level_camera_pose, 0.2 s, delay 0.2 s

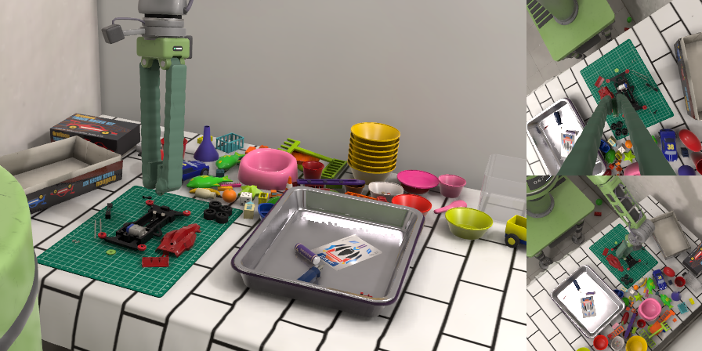R -134 499 1065, 1 97 -22, -72 17 68, 11. Camera 602, 2 42 91, 100 -5 0
R466625516501597478428517568011

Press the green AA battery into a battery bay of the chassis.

R462630519498596473413512547000
